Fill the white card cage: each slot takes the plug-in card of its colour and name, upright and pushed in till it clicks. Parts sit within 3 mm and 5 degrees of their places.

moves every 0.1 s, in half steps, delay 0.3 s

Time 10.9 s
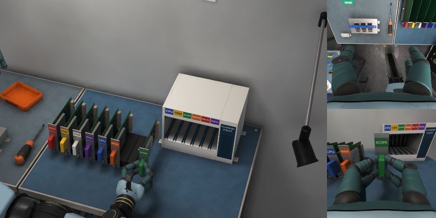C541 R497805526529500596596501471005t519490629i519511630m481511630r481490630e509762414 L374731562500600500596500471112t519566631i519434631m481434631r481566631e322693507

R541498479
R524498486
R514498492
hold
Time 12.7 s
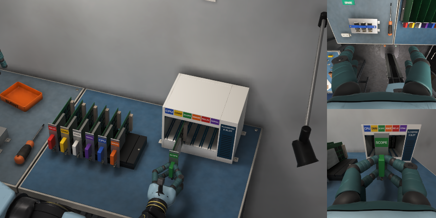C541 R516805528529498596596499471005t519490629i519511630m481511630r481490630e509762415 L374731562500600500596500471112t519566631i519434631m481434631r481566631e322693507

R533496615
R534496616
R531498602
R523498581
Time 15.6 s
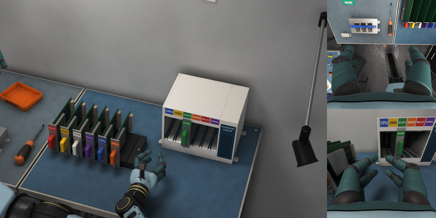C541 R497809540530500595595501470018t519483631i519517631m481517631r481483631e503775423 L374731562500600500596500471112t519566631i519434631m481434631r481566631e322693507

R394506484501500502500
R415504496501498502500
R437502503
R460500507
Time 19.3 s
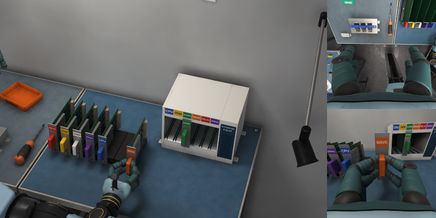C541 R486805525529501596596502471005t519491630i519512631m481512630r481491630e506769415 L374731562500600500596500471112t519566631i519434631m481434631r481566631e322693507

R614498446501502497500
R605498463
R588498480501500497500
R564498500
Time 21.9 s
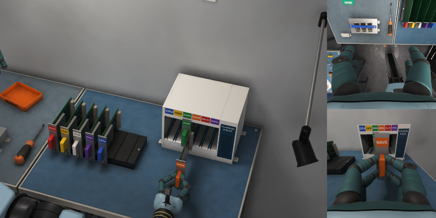C541 R520805516529500596596500471005t519491630i519512631m481512630r481491630e511751409 L374731562500600500596500471112t519566631i519434631m481434631r481566631e322693507

R507498537
R506496535
R509498536e497522520
R513498548
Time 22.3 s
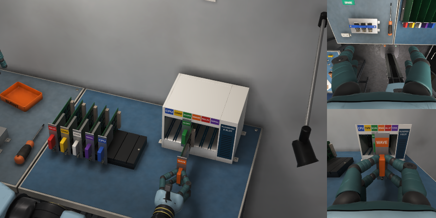C541 R522805521531499595595499469005t519491630i519512631m481512630r481491630e510756411 L374731562500600500596500471112t519566631i519434631m481434631r481566631e322693507

R518498564t500536473
R522496584
R528496597
R528496602
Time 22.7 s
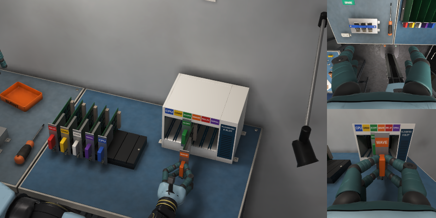C541 R524805530531499595595499469005t519491630i519512631m481512630r481491630e509761415 L374731562500600500596500471112t519566631i519434631m481434631r481566631e322693507

R527498595
R521496578
R513498555498500501500t500529481i500455460m500457463r500542463
R506498531t500511495i500481491m500482491r500517491
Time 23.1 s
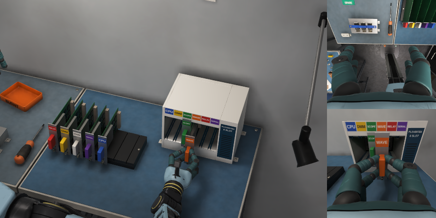C541 R529805547531498595595499469005t519491630i519512631m481512630r481491630e506771426 L374731562500600500596500471112t519566631i519434631m481434631r481566631e322693507

R500498509t500499500i500501500m500501500r500499500
R496498498t500497500i500503500m500503500r500497500
R496498489t500496500i500504500m500504500r500496500
R490498471500498500500
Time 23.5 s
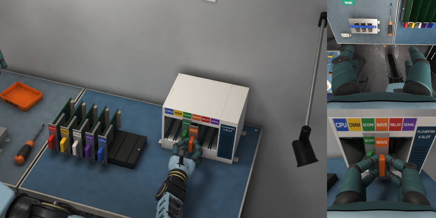C541 R531805554531499595595499469008t519489630i519513631m481513630r481489631e503774432 L374731562500600500596500471112t519566631i519434631m481434631r481566631e322693507

R487498457499496503500
R488498459t500498500i500501500r500497500
Rt500503501i500494500m500497501r500504501
Ri500494500r500504501
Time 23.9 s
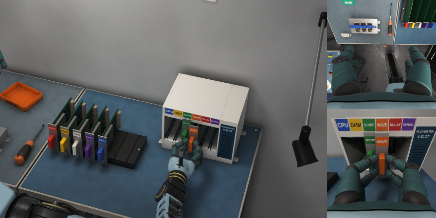C541 R530805550530500595595500470015t519486630i519517631m481517630r481486631e505772429 L374731562500600500596500471112t519566631i519434631m481434631r481566631e322693507

R498498501m500496501
R499498507t500505500i500494500m500495500r500505500
R502496512t500505500i500494500m500494500r500506500
R506496522t500505500i500494500m500494500r500506500
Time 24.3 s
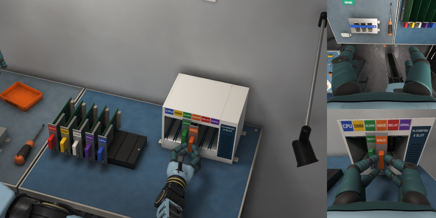C541 R530805547529500596596500471008t519488631i519512631m481514631r481488631e506771426 L374731562500600500596500471112t519566631i519434631m481434631r481566631e322693507

R508496530t500505500i500495500m500495500r500505500
R509498536m500494500
R508498539t500516491i500475485m500476486r500524485
R507500533t500528480i500459467m500460468r500540467e491506540
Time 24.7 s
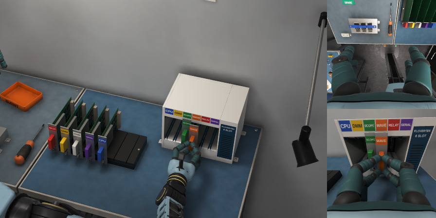C541 R531805551529500596596500471000t519493631i519507632m481509631r481494632e505773429 L374731562500600500596500471112t519566631i519434631m481434631r481566631e322693507

R507498528t500539464i500450439m500452441r500549439
R507498528
hold
hold
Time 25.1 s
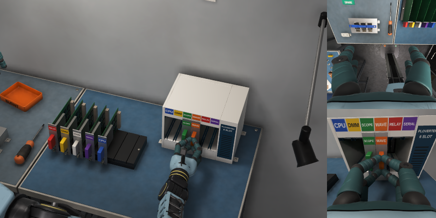C541 R532805554529500596596500471000t519494631i519506631m481506631r481494632e503774434 L374730560500600500596500470112t519566631i519434631m481434631r481566631e322693508

hold
R507498528
hold
hold
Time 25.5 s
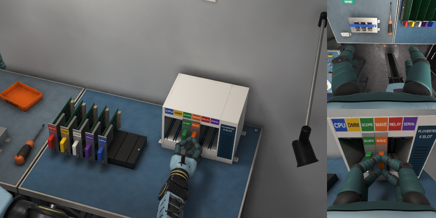C541 R532805554529500596596500471000t519494631i519506631m481506631r481494632e503774435 L374730560500600500596500470112t519566631i519434631m481434631r481566631e323693508

hold
R501498513t500536469i500452447m500454448r500548446
R497498499t500521485i500468474m500469475r500532474
R494498494t500499498i500497496m500497496r500503496
R490498490t500494500i500505500m500505500r500494500
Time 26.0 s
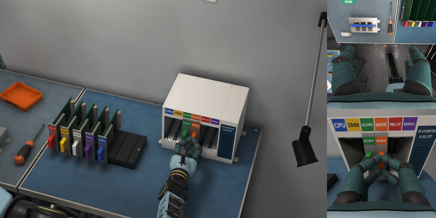C541 R532805554529500596596500471000t519494631i519506631m481506631r481494631e503774435 L374730560500600501596500471112t519566631i519434631m481434631r481566631e323693508

R471500485t500486501i500514500m500514500r500486500
R448502477t500488501i500515501m500511501r500487501
R418504469t500493500i500510500r500491500
R395506465i500503500r500497500
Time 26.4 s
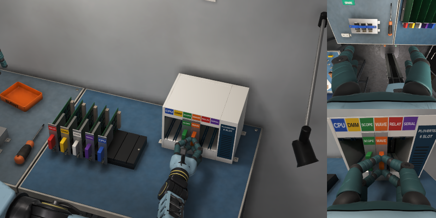C541 R532805554529500596596500471001t519491630i519509630m481509630r481493630e504773432 L374731563500600500596500471112t519566631i519434631m481434631r481566631e322693508

R380510463i500499500e498506476
R373512462
R369512460501500502500
R367510461
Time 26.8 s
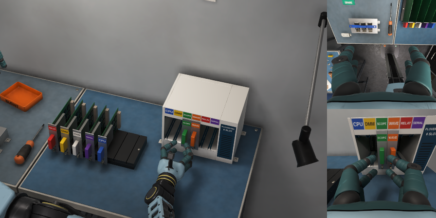C541 R518806549529500596596500471022t519482631i519520631m481518631r481482631e504774426 L374731562500600500596500471112t519566631i519434631m481434631r481566631e322693507

R366510459
R364512460
R366512463503500501500e469544506
R367510468
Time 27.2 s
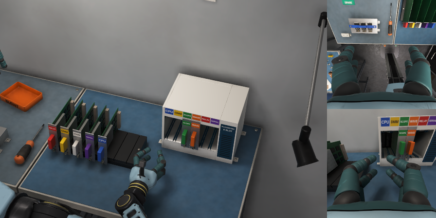C541 R496809542530501595595501470021t519482631i519518631m481518631r481482631e502777424 L374731562500600500596500471112t519566631i519434631m481434631r481566631e322693507

R374506480501500502500
R382506491501500502500
R404504502
R428500507
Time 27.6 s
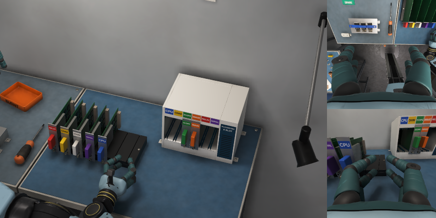C541 R470811536530500595595502470021t519482631i519518631m481518631r481482631e496786425 L374731562500600500596500471112t519566631i519434631m481434631r481566631e322693507

R454498508
R472498507
R487498505
hold
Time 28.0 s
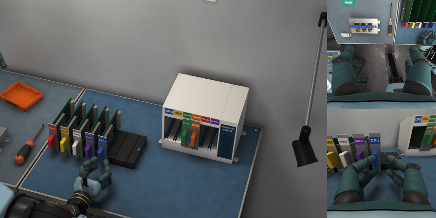C541 R457812537530500595595503470021t519482631i519518631m481518631r481482631e488793429 L374731562500600500596500471112t519566631i519434631m481434631r481566631e322693507

hold
R500500500
hold
hold
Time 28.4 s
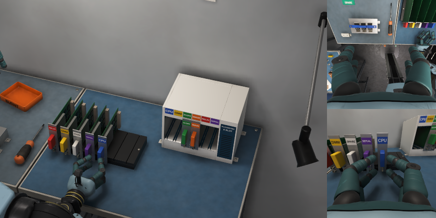C541 R455812538530500595595502470021t519482631i519518631m481518631r481482631e487794429 L374731562500600500596500471112t519566631i519434631m481434631r481566631e322693507

hold
hold
hold
R501498497
hold
R502500499
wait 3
R506500515
R514500533
R517500541e497498531
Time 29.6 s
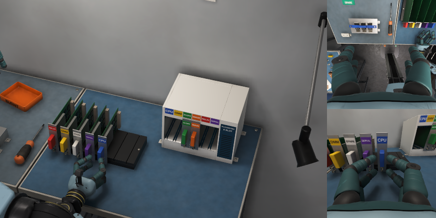C541 R455812538530500595595502470021t519482631i519518631m481518631r481482631e487793430 L374731562500600500596500471112t519566631i519434631m481434631r481566631e322693507

R514500540
R510500529
R506498519t500504500i500495500m500495500r500505500
R503498510
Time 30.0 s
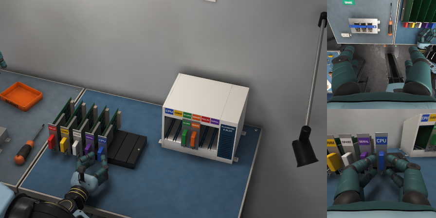C541 R457812544530500595595503470021t519482631i519518631m481518631r481482631e487793434 L374731562500600500596500471112t519566631i519434631m481434631r481566631e322693507

Ri500495500m500495500
Rt500504500i500495500m500495500r500505500
Rt500504500i500495500m500495500r500505500
Rt500504500i500499500m500499500r500499500
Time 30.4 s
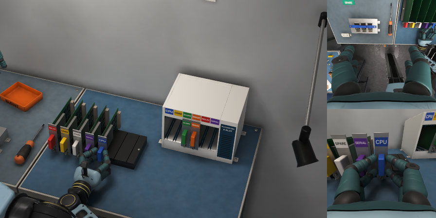C541 R458812547530500595595503470013t519485631i519514631m481514631r481486631e486793435 L374731562500600500596500471112t519566631i519434631m481434631r481566631e322693507

Rt500514493i500476487m500476487r500524487
Rt500529481i500457466m500457466r500543466
Rt500537469i500450444m500450444r500550445
R499490498t500536471i500451446m500451446r500549447
R499472498
R504460495
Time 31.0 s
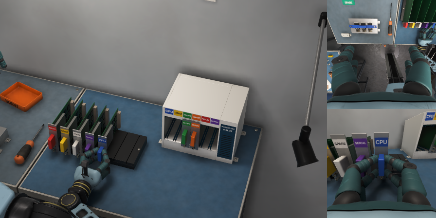C541 R458812547530500595595502470006t519489630i519511630m481511631r481489630e486793435 L374731562500600500596500471112t519566631i519434631m481434631r481566631e322693507

R513458490
R529466479
R548480468
R570490453
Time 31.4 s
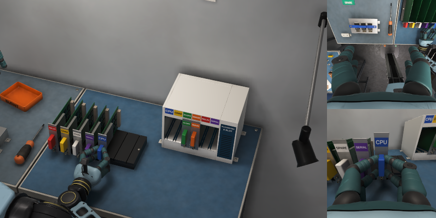C541 R459807547530501595595503470005t519490629i519511630m481511630r481489630e488792435 L374731562500600500596500471112t519566631i519434631m481434631r481566631e322693507

R589496442501500497500e559442441
R602498433e561428438
R607498430500500496500e558418437
R607498432e550416442
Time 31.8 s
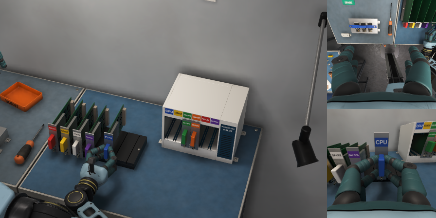C541 R468805541530501596595502470005t519490629i519511630m481511630r481489630e496785427 L374731562500600500596500471112t519566631i519434631m481434631r481566631e322693507

R600498436
R582498446
R564498459
R543498471
